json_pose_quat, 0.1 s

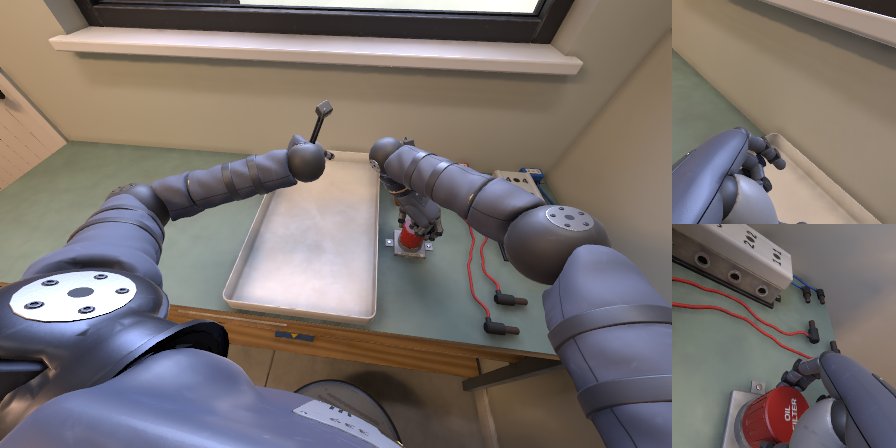R 560 24 73, 0 0 -100, -5 -100 0, 50, tips 16 15 125, 24 79 125, 6 80 125, -10 40 61, -21 39 55. L 618 329 176, 77 -13 -62, -17 -99 0, 39, tips 15 -10 124, 15 -84 125, 6 -43 74, -10 -40 67, -22 -39 60. Base. Head 26 51. Camera 119 33 580, 56 28 -78, 44 -90 0
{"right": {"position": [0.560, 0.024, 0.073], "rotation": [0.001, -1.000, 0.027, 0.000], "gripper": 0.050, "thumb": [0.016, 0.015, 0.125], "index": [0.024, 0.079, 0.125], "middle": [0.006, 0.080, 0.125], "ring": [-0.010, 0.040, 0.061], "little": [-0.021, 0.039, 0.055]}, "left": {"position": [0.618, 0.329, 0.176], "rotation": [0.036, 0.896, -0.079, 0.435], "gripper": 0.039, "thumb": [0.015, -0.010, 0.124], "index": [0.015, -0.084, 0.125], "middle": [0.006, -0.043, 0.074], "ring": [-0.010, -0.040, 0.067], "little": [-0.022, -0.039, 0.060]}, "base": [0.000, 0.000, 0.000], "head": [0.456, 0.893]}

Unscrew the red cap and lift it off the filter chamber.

{"right": {"position": [0.560, 0.025, 0.073], "rotation": [-0.001, -1.000, 0.018, -0.001], "gripper": 0.035, "thumb": [0.018, 0.047, 0.116], "index": [0.022, 0.061, 0.122], "middle": [0.006, 0.062, 0.120], "ring": [-0.010, 0.040, 0.060], "little": [-0.021, 0.039, 0.054]}, "left": {"thumb": [0.015, -0.009, 0.124], "index": [0.016, -0.085, 0.125], "little": [-0.021, -0.039, 0.060]}}
